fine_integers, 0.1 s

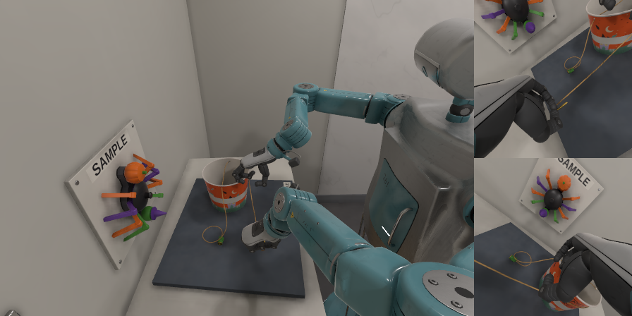R 528 -61 196, 17 9 -98, 98 -1 17, 18, tips 17 24 106, 17 70 107, 7 44 74. L 477 127 136, -21 -18 -96, -98 0 21, 0, tips 18 -38 106, 20 -51 108, 6 -45 64. Base. Camera 463 533 686, 14 -83 -54, -99 -12 -7
52759,-6056,19649,21722,21662,2845,1781,1699,2395,10619,1693,6973,10738,665,4378,7397,47677,12739,13642,20501,-20042,-321,0,1758,-3762,10650,2033,-5092,10764,630,-4460,6425,0,0,0

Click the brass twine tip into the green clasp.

56382,-1693,19028,22058,21808,1595,1747,1684,2398,10652,1674,6976,10730,666,4388,7347,48195,14170,11742,20510,-20035,-307,0,1780,-4073,10529,2032,-4746,10545,632,-4462,6415,-4,-30,-1
